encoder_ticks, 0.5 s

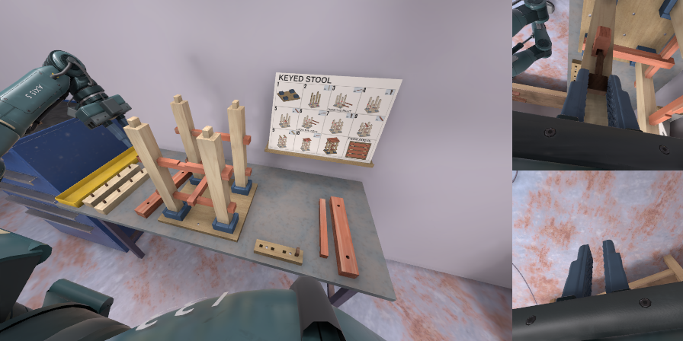R joints 82 119 -63 136 107 -101 -57, 199 -429 351, 0 -1 -100, 97 -23 0, 14. L joints 85 70 -64 60 -74 110 87, 452 498 364, 0 -46 -89, 100 0 0, 21. Torso joints 395. Base. Head 15 41. Camera 111 22 631, 73 20 -65, 26 -97 0
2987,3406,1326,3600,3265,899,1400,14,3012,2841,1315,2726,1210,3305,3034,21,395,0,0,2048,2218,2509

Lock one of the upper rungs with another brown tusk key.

2987,3406,1326,3600,3265,900,1400,14,2953,2858,1306,2749,1226,3247,3015,0,395,0,0,2048,2217,2509
